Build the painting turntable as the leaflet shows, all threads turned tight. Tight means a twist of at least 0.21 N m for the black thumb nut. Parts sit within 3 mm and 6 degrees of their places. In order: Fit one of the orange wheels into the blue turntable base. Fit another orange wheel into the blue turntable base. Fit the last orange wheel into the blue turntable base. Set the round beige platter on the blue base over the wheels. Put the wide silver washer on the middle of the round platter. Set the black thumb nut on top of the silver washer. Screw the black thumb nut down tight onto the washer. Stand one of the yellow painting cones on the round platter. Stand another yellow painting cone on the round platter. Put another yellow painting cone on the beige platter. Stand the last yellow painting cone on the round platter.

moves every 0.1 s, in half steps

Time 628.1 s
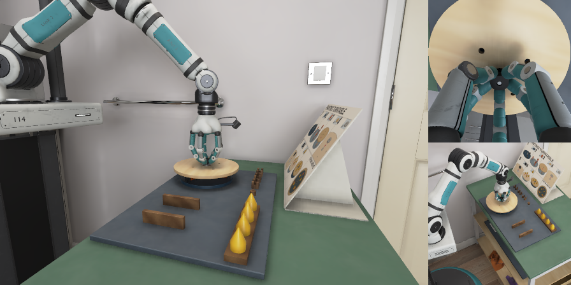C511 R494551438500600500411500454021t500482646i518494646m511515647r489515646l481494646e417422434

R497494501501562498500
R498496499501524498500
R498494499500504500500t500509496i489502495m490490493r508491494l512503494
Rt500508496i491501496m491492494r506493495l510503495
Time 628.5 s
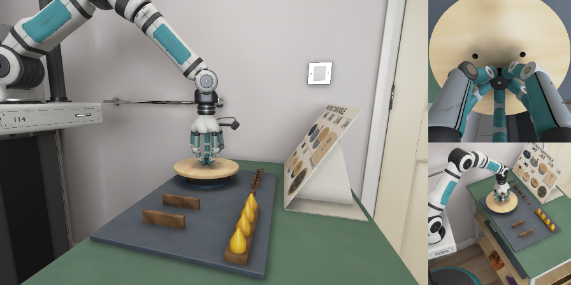C511 R494551438500600500404500471021t500482647i518494646m511515647r489515646l481494646e417422434

hold
Rt500506497i493501497m493493496r505494496l508502496
R498496499t500502499i498500499m498498499r502498499l503501499
R498496499500498500500t500499500i501500500m501500500r500499500l500499500
R498498499500494500500r500500499
R497498501500490500500m500500499r500500499l500499499
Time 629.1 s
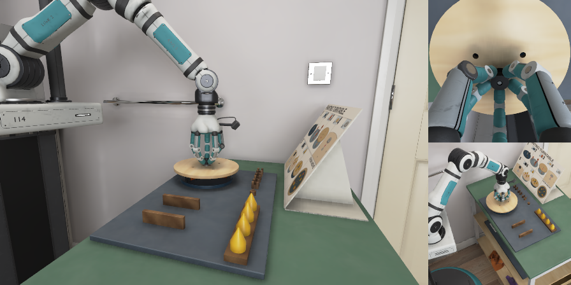C511 R494551438500600500405500469024t500480647i520494647m512516648r488516647l480493647e417422434

R497498501500480500500t500499499i501499499m500501499r500501499l499500499
R497498498500464500500t500497500i503498500m502502500r499502500l497499500
R497498498500434500500t500494500i505497500m504505499r497505500l495499500
R497498498501408498500i504498500m503504499l496499500
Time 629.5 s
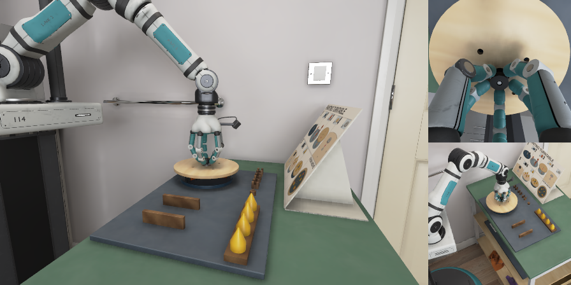C511 R494551438500600500418500443030t500477647i522492646m514518647r486519646l477492646e417422434

R497498501501396498500i502500500m501502500r498502500l498500500
R498498499500392500500
R498498499500392500500
R498498499500392500500
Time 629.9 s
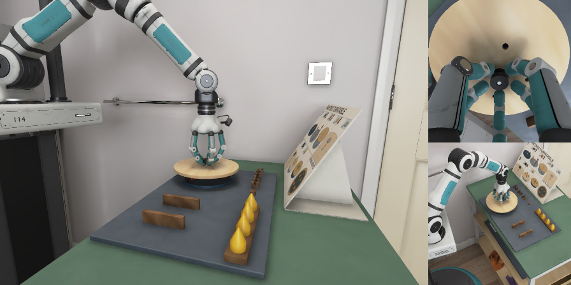C511 R494551439500600500483500402035t500474646i525492646m515521647r484521646l475492646e417422434

R497498498500392500500
R496498500500392500500
R497498501500392500500
R498498499500392500500
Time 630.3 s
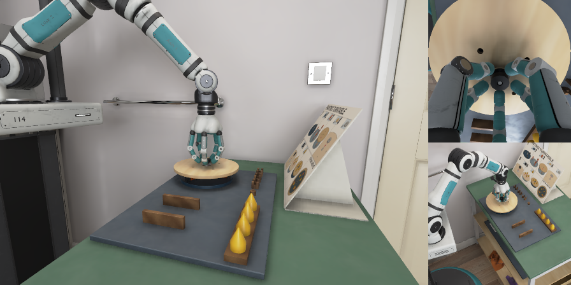C511 R494551439500600500559500419035t500474646i525492646m515521647r484521646l475492646e417422434

R498498499500392500500
R498498499500392500500
R498498499500392500500
R498498499500394500500
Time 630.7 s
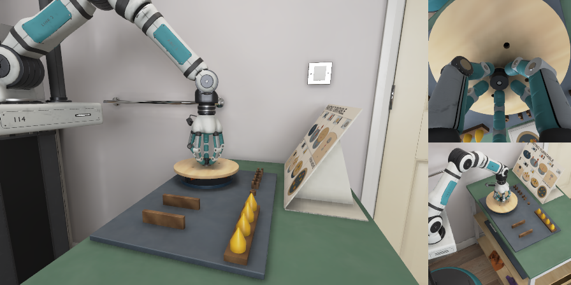C511 R494551438500600500599500486035t500474646i525492646m515521647r484521646l475492646e417422434

R497496498500394500500
R496496500500392500500
R497498501501392498500
R498498499501392498500
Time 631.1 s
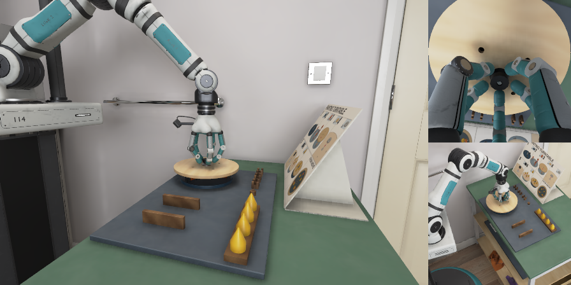C511 R494551439500600500579500561035t500474646i525492646m515521647r484521646l475492646e417422434

R498498499500392500500
R498498499500392500500
R498498499500392500500
R498496499498392499500
